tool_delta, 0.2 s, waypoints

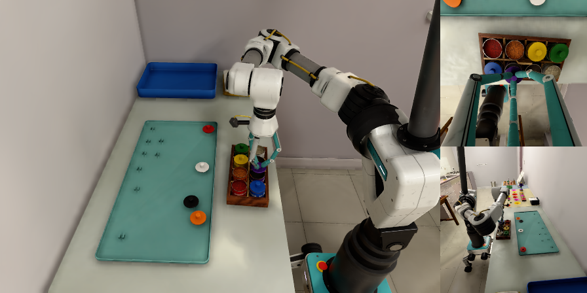R 125 656 644, 2 100 3, 53 -3 85, 8, tips 0 -9 198, 9 5 199, -10 6 199. Base. Camera 753, 0 67 74, 100 0 0

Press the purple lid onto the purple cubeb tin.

R500500505500500500513t500518493i472485486m529485486 B500500500
